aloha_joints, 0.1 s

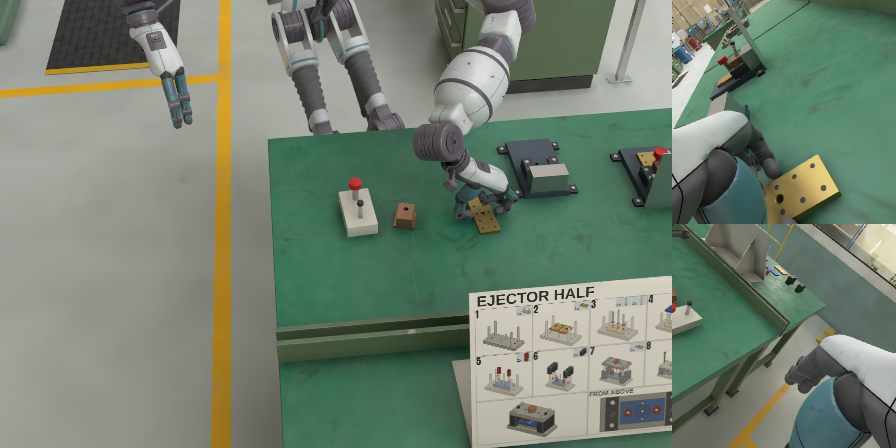R joints 54 143 -34 112 -32 33 160, 539 -605 264, 0 0 -100, 100 0 0, 119, tips 21 -14 152, 30 130 154, 6 130 155. L joints 134 3 -109 60 78 -103 132, 907 -15 1, 1 0 -100, -21 -98 -1, 30, tips 24 -23 135, 24 -93 136, 9 -54 92. Torso joints 273. Base. Camera 1981 -801 1326, -65 25 -72, 39 92 -2
[2.331, 0.058, -1.903, 1.049, 1.360, -1.793, 2.305, 0.25, 0.024, -0.023, 0.135, 0.024, -0.093, 0.136, 0.009, -0.054, 0.092, 0.950, 2.489, -0.602, 1.960, -0.551, 0.582, 2.798, 1.00, 0.021, -0.014, 0.152, 0.030, 0.130, 0.154, 0.006, 0.130, 0.155, 0.273, 0.000, 0.000, 0.000]

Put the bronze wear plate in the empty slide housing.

[2.328, 0.059, -1.902, 1.049, 1.361, -1.789, 2.303, 0.20, 0.024, -0.022, 0.136, 0.026, -0.083, 0.135, 0.009, -0.055, 0.092, 0.951, 2.489, -0.602, 1.960, -0.551, 0.583, 2.798, 1.00, 0.021, -0.014, 0.152, 0.030, 0.130, 0.154, 0.006, 0.130, 0.155, 0.273, 0.000, 0.000, 0.000]
